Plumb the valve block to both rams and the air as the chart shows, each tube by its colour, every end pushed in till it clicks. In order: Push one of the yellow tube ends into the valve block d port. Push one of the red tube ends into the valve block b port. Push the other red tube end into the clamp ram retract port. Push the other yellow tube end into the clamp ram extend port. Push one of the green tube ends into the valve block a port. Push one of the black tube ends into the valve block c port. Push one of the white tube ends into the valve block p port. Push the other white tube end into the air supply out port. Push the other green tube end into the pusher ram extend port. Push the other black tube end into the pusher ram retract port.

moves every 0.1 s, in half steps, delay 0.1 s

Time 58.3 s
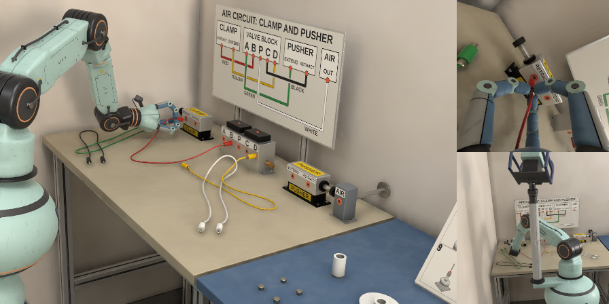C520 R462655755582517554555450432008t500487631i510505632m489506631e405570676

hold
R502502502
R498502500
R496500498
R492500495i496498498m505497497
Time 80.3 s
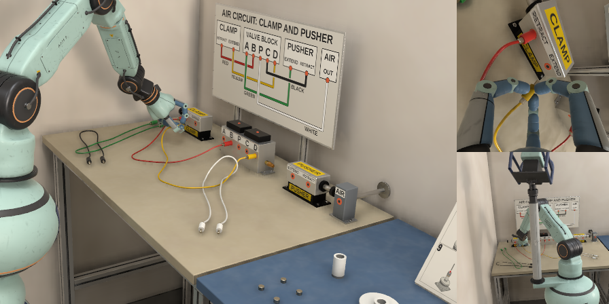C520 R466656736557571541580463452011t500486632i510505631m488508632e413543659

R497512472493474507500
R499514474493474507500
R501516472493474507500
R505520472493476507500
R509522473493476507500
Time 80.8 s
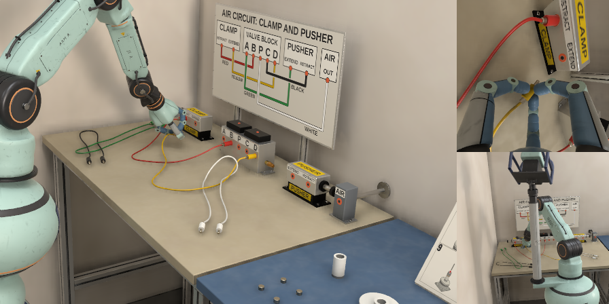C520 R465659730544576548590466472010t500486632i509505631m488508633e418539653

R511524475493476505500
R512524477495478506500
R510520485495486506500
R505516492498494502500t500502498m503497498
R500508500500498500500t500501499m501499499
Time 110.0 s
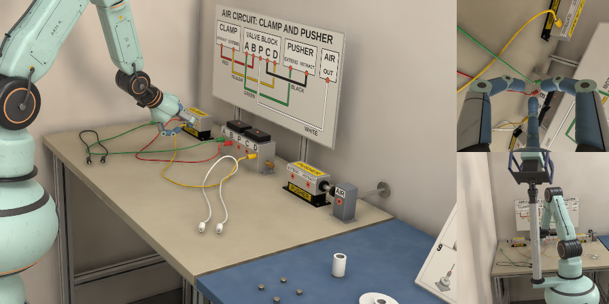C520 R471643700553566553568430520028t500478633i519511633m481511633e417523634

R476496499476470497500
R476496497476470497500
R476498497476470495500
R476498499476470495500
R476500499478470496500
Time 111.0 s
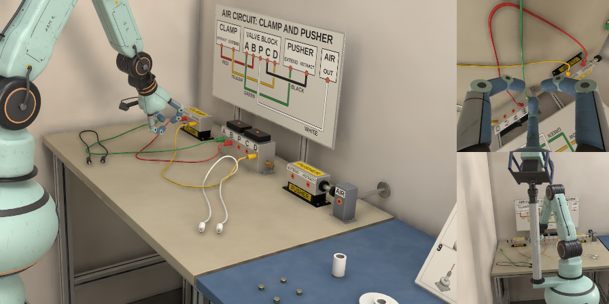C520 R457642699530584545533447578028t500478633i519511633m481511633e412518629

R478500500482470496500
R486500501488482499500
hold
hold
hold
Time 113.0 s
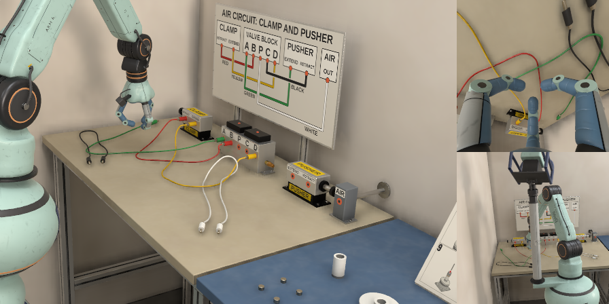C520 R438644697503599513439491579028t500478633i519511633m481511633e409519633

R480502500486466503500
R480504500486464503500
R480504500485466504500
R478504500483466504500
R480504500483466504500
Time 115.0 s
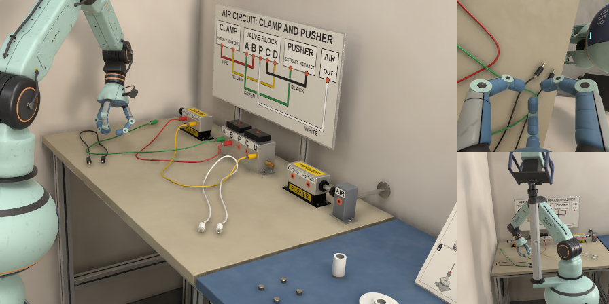C520 R416651694498587451407481469028t500478633i519511633m481511633e404537659

R481530488481478512500
R489522491487488507500
hold
hold
R500498500500500500500
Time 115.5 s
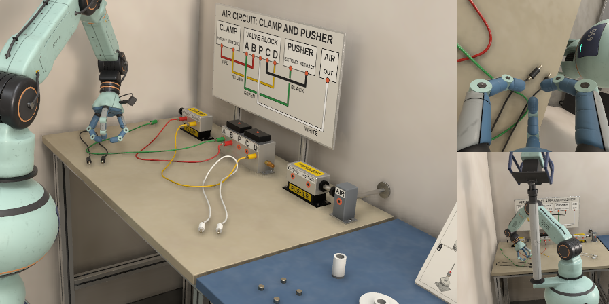C520 R413655691500581441414471459028t500478633i519511633m481511633e402545665

R500502498
R501512490500494500500
R500524480500488500500
R501530476500484500500
R501530476500484500500
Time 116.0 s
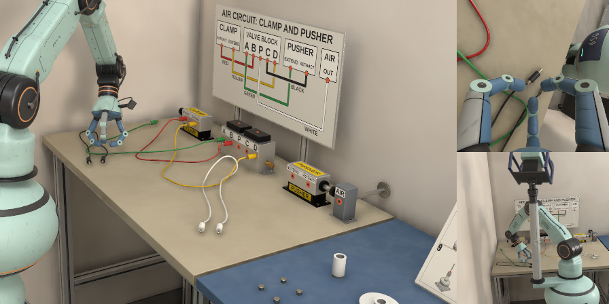C520 R413658688504581441416471454028t500478633i519511633m481511633e402545665

R500528480
R499526486
R501524492
R500518496
R497510492
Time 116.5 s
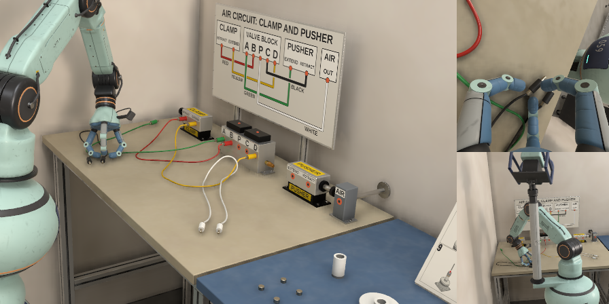C520 R413665684507581441419470449028t500478633i519511633m481511633e402546666

R494506485
R494504485
hold
hold
hold
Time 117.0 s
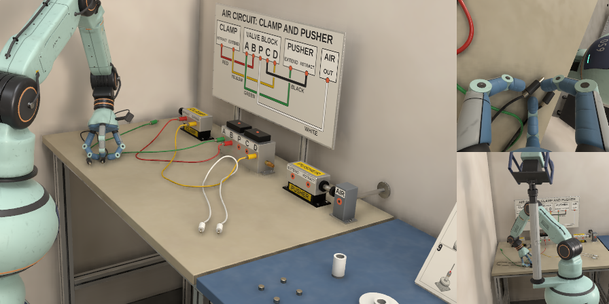C520 R413666683507581442419471449028t500478633i519511633m481511632e402545665

R498502496t500505500i495497500m504498500
R496500496
R496502498t500505500m504498500
R498506500t500504500i495497500m504498500
R500508500t500504500i495497500m504498500
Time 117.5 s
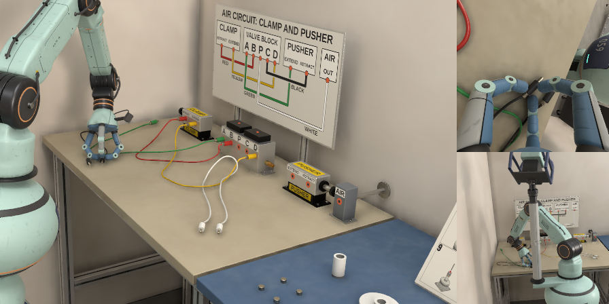C520 R412666682507581442419471449018t500483633i515509633m485509632e402545665

R500510500t500504500i495497500m504497500
R498512498t500499500i499499499m500499500
Rt500502498i495497497m503497497
R500514498t500503497i493496496m505497496
hold
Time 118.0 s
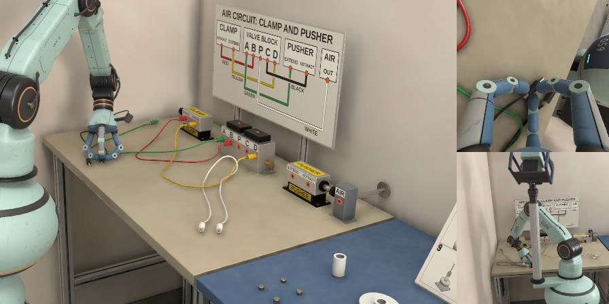C520 R412666682507581442419471449014t500485632i513508633m487508632e402546666

Rt500503499m504496498
hold
R498510498
R498508498
R498502498
R500496498
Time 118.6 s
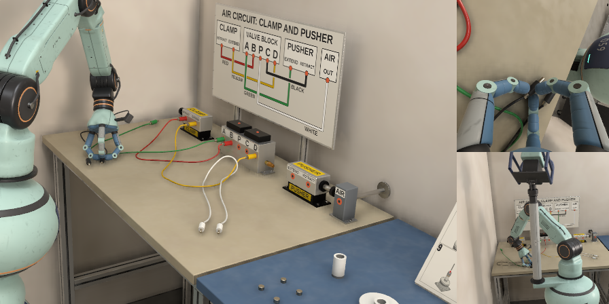C520 R412666682507581442419471450011t500486632i511506631m488508632e402546666

R502488496m505496497
R505482494t500504498i496498499m506496496
R515484488500490500500t500504497
R526488479500478500500
R538490468500470500500
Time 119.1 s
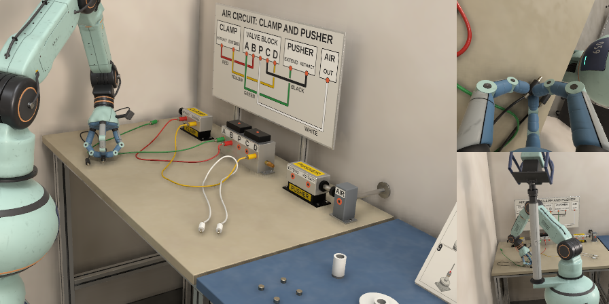C520 R414663681509581442420471447009t500485633i507504630m488508633e402543664

R544490460498466500500
R549486457498464500500
R549476457500462498500t500505497i498498498m506495495
R542462462500462498500i497498498m507495495
R534454467500462500500t500506496i496498497m508494494
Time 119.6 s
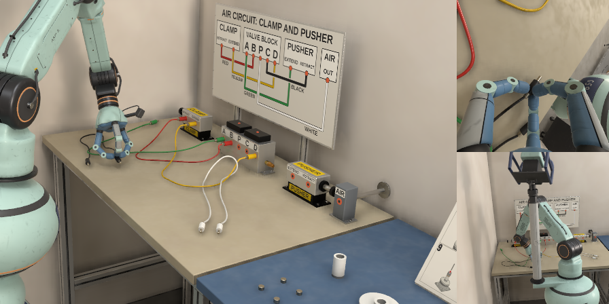C520 R426659671526581447441470425008t500485632i507504630m488508633e403535657

R518468482500476500500t500505497i497499499m506495495
R507490495t500504497i499500500m505495496
hold
hold
hold
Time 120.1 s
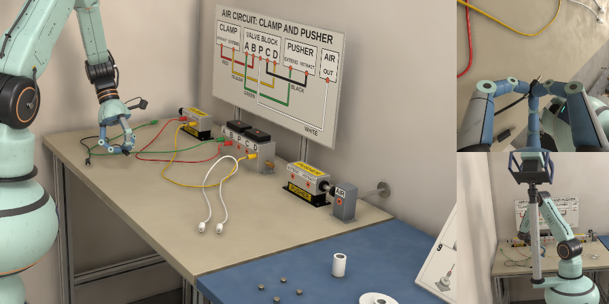C520 R431653667535581453455470416008t500485633i506504629m488508633e402528650

B500496500
B500490500
B500483500
B500477500
B500472500
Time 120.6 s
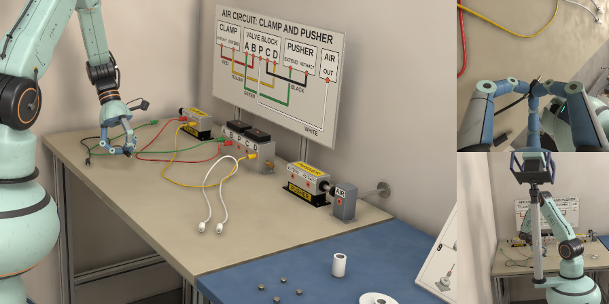C520 R433653664535581453455470416008t500485633i506504629m488508633e404528647

B500468500
B500467500
B500467500
B500470500
B500473500
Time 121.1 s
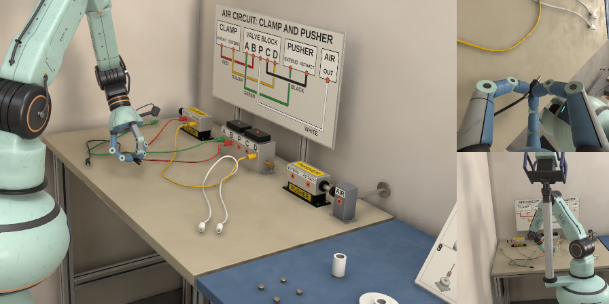C520 R443653650535581453455470416008t500485633i506504629m488508633e414528633

B500478500
Ri500500501m505494495 B500484501
B500492501
R498500502
hold
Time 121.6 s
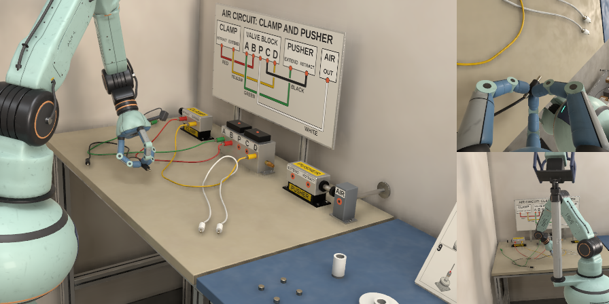C520 R448653641535581453455471416008t500485633i506504629m488508633e419528624

hold
hold
hold
R510480505508506497500
R517464508517514496500
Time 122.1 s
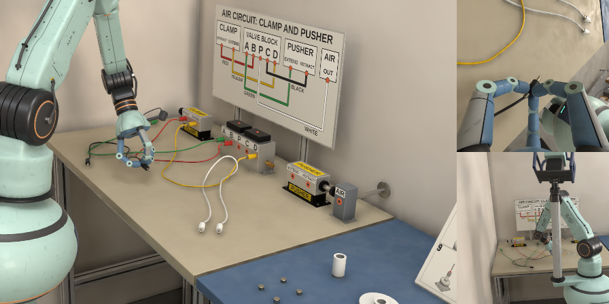C520 R448653641535581453455470416008t500485633i506504629m488508633e419528624

R517468508521522494500
R515484506521528494500
R515492508521530494500
R514492505523530496500
R512494505523532496500
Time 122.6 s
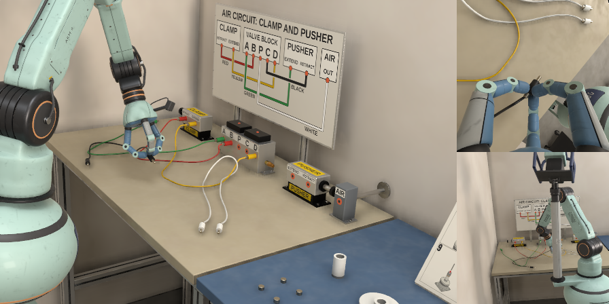C520 R452647643530587461437488424008t500485633i506504629m488508633e420523617

R512494505521534496500
R514496505519532496500
R514496505521532496500t500505497i500501502m505493495
R512496503521534496500
R512496503519534496500
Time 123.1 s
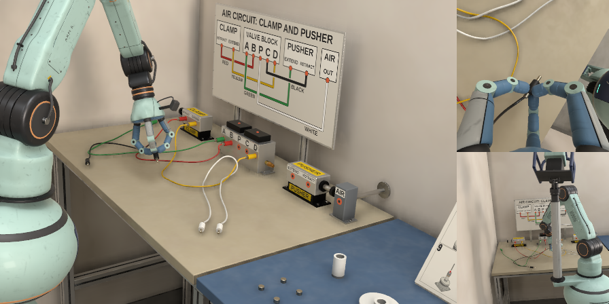C520 R455646645523593471416503445008t500485633i506504629m488508633e422520611

R512498505519532496500
R512498505518534498500
R512498505518534498500
R512498505518534498500i499499499
R512498505516534498500
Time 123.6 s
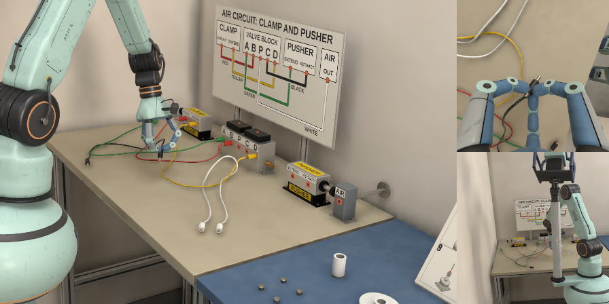C520 R458645647518597481404513476009t500485633i507505631m488508633e424518607

R512498505516534498500
R512498505516534498500
R512498505516536500500
R512500505516534500500
R512500505516534500500
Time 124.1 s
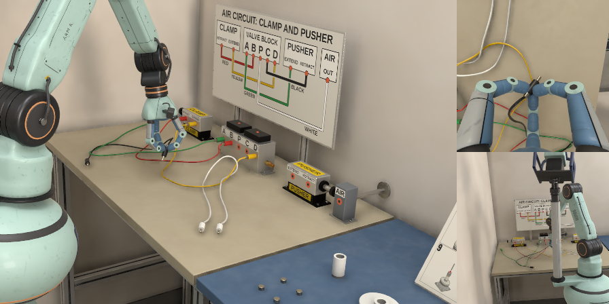C520 R461645649514599490402515511008t500485633i507505631m488508633e425517604

R512500505516536500500
R512500505516534500500
R512500503516534500500
R512498505516536500500
R512498505516536502500
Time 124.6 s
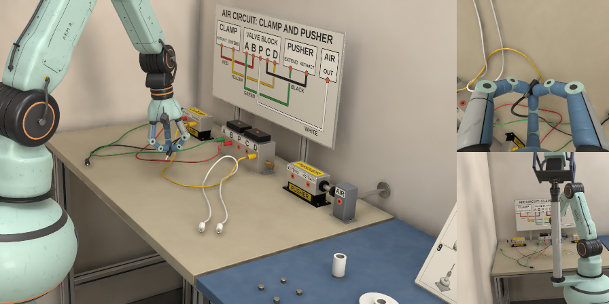C520 R464645650513599501411511544008t500485633i507505631m488507633e426516602

R512500505516536502500
R512500505516534502500i499498499m505495496
R512500505514534501500
R512500505514536501500
R512502505516536502500
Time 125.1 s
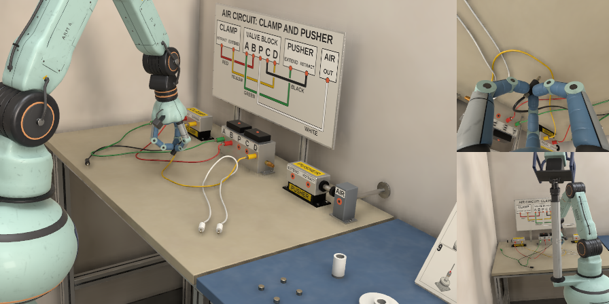C520 R468645652513599510430502572008t500485633i507504630m488508633e427516600

R512502505516534504500
R512500505514534503500
R511500507514536503500
R511502507514534503500
R508502503510520501500
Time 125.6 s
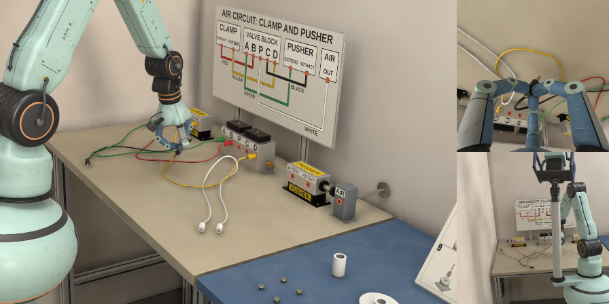C520 R471645654516597519458489590008t500485633i507504630m488508633e428516599

R502500500
hold
R500500500500500500500
R502500500500502500500
R506500503506514503500
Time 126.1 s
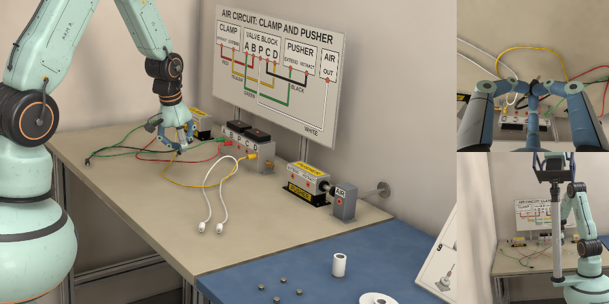C520 R472645655517596521467485593008t500485633i507504630m488508633e428516599

R510500505512528503500
R512502505514534503500
R511502507515536506500
R513502507515536506500
R513502507516534504500t500504497i498499498m504494495
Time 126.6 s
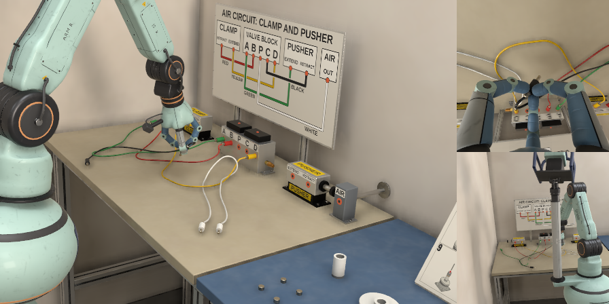C520 R474646656519595526491475596008t500485633i507504630m488508633e429516599

R511502507516534504500
R511502507515536506500
R513502507515536506500
R513502507516534504500
R514502505515534506500
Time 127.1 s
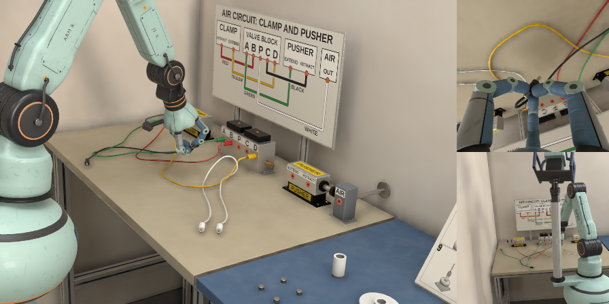C520 R478646658525591532523462590008t500485632i506503629m488508633e430517599

R514502505517534506500
R513502509517534506500
R513504509517534506500
R515504510517534506500
R513504507517534506500t500505497m506496496
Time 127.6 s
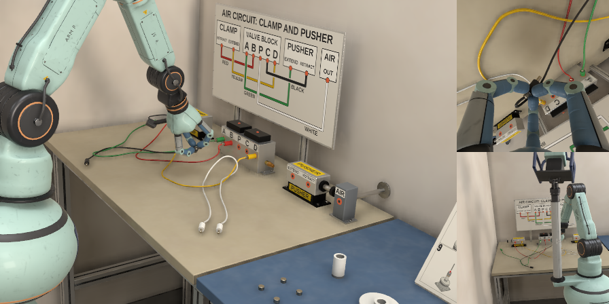C520 R482647661531588537552452571008t500485632i506503629m488508632e432518601

R513502507518534504500
R515502510518534504500
R515504510517534506500
R515504510517532506500
R515504510519532506500
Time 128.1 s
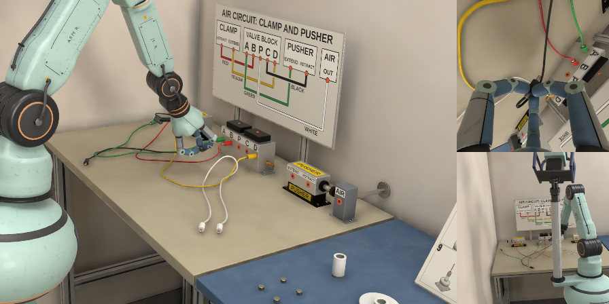C520 R486648663539583539573446542008t500485632i507503629m488509633e433520603

R517504510520534504500
R517504510520534504500
R517506510520532504500
R519506510520532504500
R519506512520532504500
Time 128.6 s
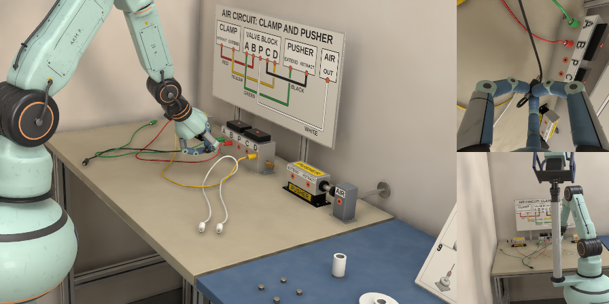C520 R491649666547578540584446507008t500485632i507503629m489509633e435523607

R519506512522532504500
R521506512522532504500
R521506514522532504500
R522508516522530502500
R524508517524530503500
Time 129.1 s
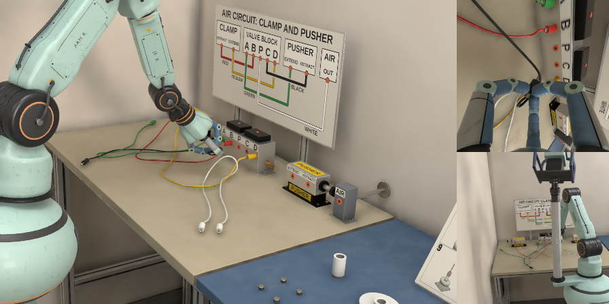C520 R496650669556573539583452471008t500485632i507503629m489509633e438527611

R528510517524530503500
R536512522520526500500
R540516524516520498500
R538518524510514497500
R534516520506510499500
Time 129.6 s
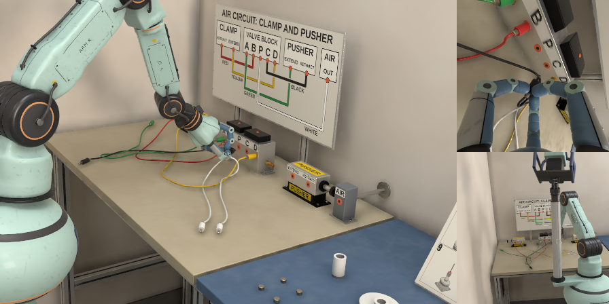C520 R505653675565566538573462443008t500486632i507503629m489509633e441534617

R521508512
hold
R500500500500500498500
R500500500
hold
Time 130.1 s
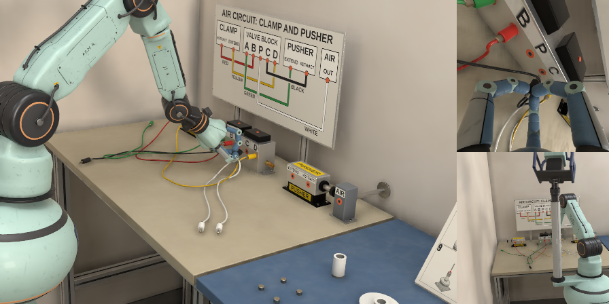C520 R510655678567565537570463439008t500486632i507503629m489509633e444538620

hold
hold
R500498504502504498500
R501498506502508498500
R500498504500506498500
hold
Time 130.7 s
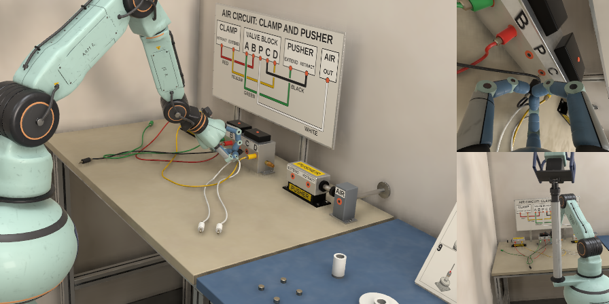C520 R510655678569564535568462437008t500486632i506503629m489509633e443539620

R500500500
hold
hold
R500500500505498492500
R498500500507494487500
hold
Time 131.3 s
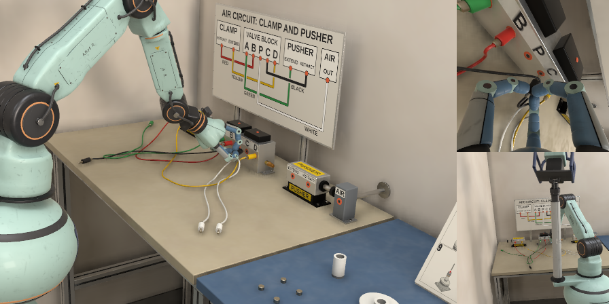C520 R510655678570561536566461436008t500486632i506503629m489509633e443539621

R500500500502498496500
hold
hold
R504502500497504506500
R506502503495508510500
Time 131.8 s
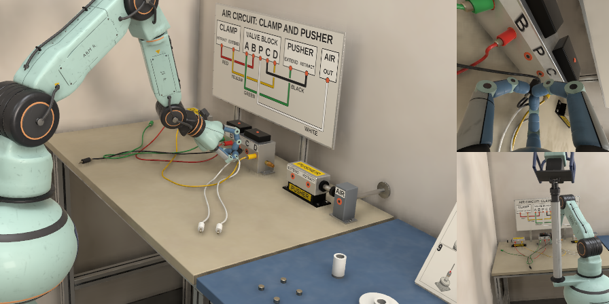C520 R510655678572557539566460436008t500486632i507503629m489509633e444540621

R506502505495506508500
R508502505
R508502503
R508502501
R506504499
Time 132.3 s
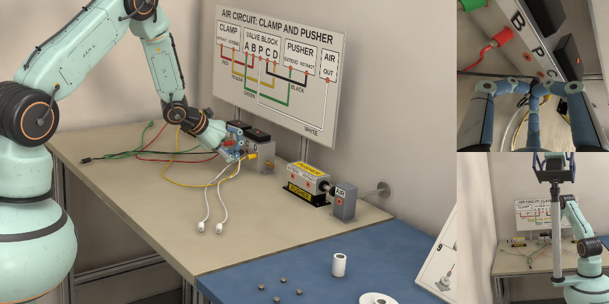C520 R511656679571562534565461435008t500486632i507503629m489509633e443540622

R506504499
R504502502
R504500504
Rt500506497i497499499m507494495
Ri497498499m508494494
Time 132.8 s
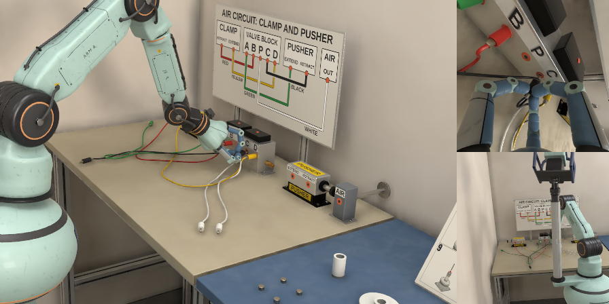C520 R512656679571562534565461435008t500486632i506503628m489509633e444541622

Rt500507496i496498499
Rm508494494
hold
R500500500
R496500498
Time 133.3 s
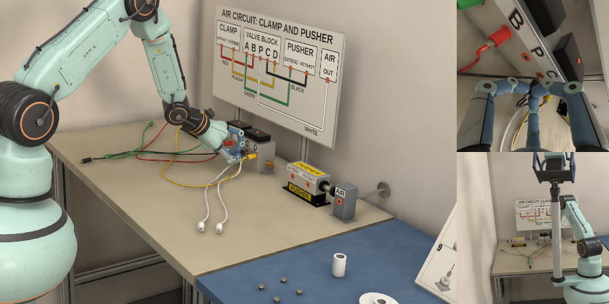C520 R512656679571562534565461435007t500485633i505503629m488508633e444541622

R492500495
R492500495t500505497i498499500m506495496
R494500495
hold
R500500500t500506497
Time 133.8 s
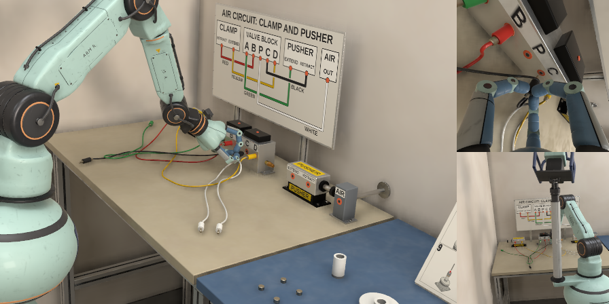C520 R511656678571562534565461435007t500486633i506503630m488508633e443540622

hold
R500500500500500498500
R500502498507500487500m507494495
R500504498512500477500
R500504500510498481500
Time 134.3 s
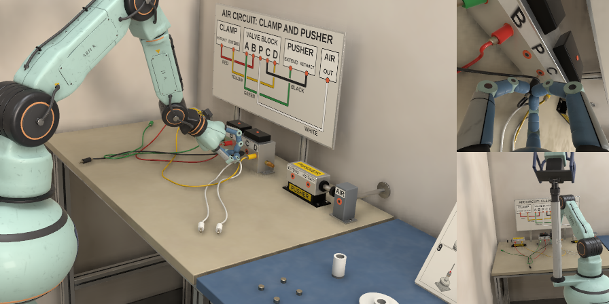C520 R511656678573558535564460434007t500486633i506503630m488509634e444541622

Rt500507496i496498498m508493494
Rt500506496i497499499m507494495
hold
R502500502
R504498504500500504500
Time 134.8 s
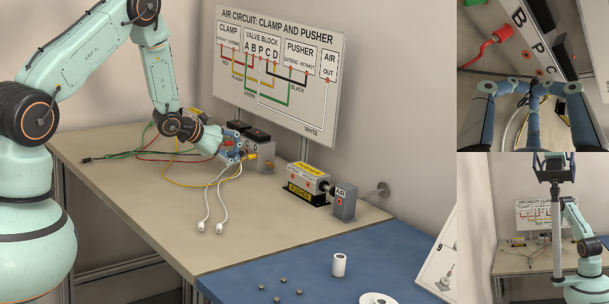C520 R511656678577551539561458433007t500486634i506503630m489509634e445544624

R505496507497500508500
R506496505
R508500503
R508502503
R508504501
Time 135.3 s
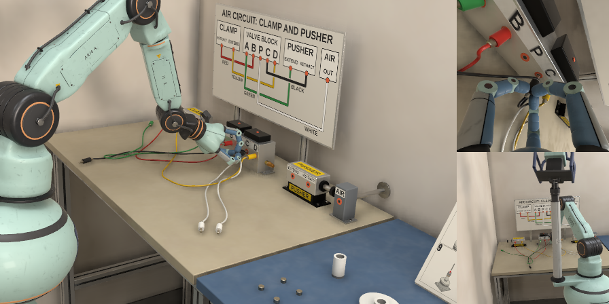C520 R512656679576554538562459433007t500486634i506503630m488509634e445543623

R508504499t500507496i497498498m508493494
R508504501t500508495i496498498m509493493
Ri495497497m510492492
R506500505
Ri496498498
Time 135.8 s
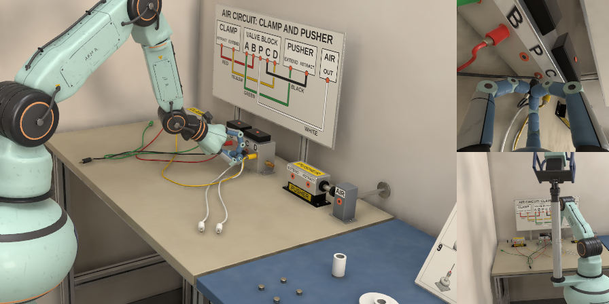C520 R513657679575554538562459433007t500486634i505503629m489509634e445544623

hold
hold
R500500500
R496500498
R494500495
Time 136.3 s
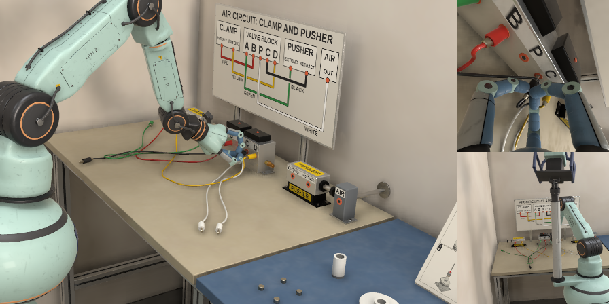C520 R513657679575554538562459433005t500486634i503502628m490509634e445544623

R492498495i499499501m507492494
R494500497t500507495i501501502m505493495
hold
hold
hold
